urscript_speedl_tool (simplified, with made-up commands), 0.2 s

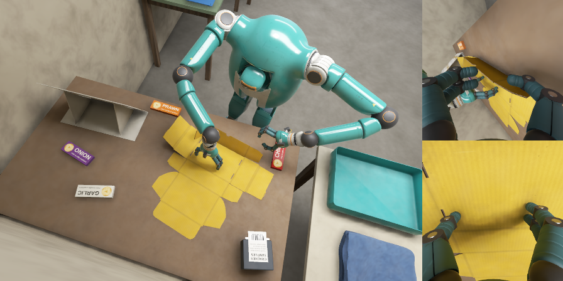R 43 1128 494, -1 100 -4, 86 -1 -51, 114, tips 0 -67 145, 12 65 146, -12 64 147. L 301 1053 577, -76 58 29, 43 78 -44, 45, tips 0 32 130, 12 -31 131, -12 -31 130. Base. Camera 1146, 5 88 47, 100 -5 0

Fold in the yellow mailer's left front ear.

right: speedl(in_tool([0.000, 0.000, 0.002, 0.00, 0.00, 0.00]), a=5)
right: rq_move(26)
right: set_thumb([0.000, 0.000, 0.000])
right: set_index([0.000, 0.000, 0.000])
right: set_middle([0.000, 0.000, 0.000])
left: speedl(in_tool([0.009, 0.060, 0.035, 0.12, 0.01, 0.01]), a=5)
left: rq_move(162)
left: set_thumb([0.000, 0.000, 0.000])
left: set_index([0.000, 0.000, 0.000])
left: set_middle([0.000, 0.000, 0.000])
set_base([0.000, 0.000, 0.00])
